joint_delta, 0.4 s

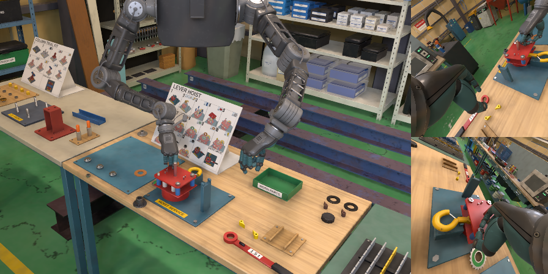R joints 8 30 -50 105 -2 -60 51, 437 -101 83, 0 1 -100, 99 14 0, 3, tips 19 35 106, 18 63 108, 6 44 63, -10 43 56. L joints 62 25 -68 48 98 -60 -63, 667 166 215, -1 0 -100, -32 95 1, 17, tips 15 -25 125, 15 -70 125, 6 -43 74, -10 -40 66. Torso joints 607. Base. Camera 1833 -68 947, -88 6 -46, 6 100 2

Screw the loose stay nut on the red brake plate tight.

R504512496502519517478503t500497500i500503500m500499500r500500500 L500500500501500500500500t500500500i500501500m500500500r500500500 B500500500
